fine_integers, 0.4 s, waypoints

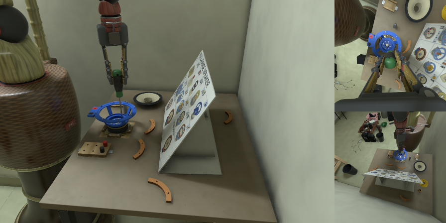R 417 37 217, -1 0 -100, 82 57 -1, 31. Camera 828 -681 539, -26 83 -49, 95 30 -1
41719,3693,21656,-14485,-27821,51,3069

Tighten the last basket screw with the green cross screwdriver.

41641,3536,21618,732,-31360,-8,2167
